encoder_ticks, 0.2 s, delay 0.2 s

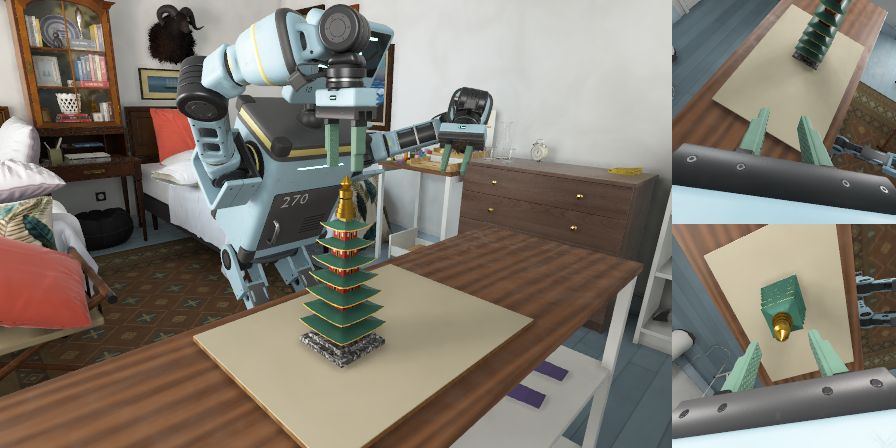R joints 163 31 -115 64 -58 103 125, 574 -278 368, 2 1 -100, -99 10 -2, 60. L joints 144 49 -91 103 -60 62 -15, 533 123 313, 23 -63 -74, -94 -35 0, 37. Torso joints 362. Base. Camera 1113 -774 477, -72 64 -29, 66 75 2
3898,2404,737,2781,1390,3222,3471,60,3688,2603,1013,3214,1362,2755,1876,37,362,0,0,2048

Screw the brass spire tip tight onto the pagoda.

3932,2590,829,3028,1316,3135,3573,60,3687,2603,1013,3214,1362,2755,1875,37,362,0,0,2048
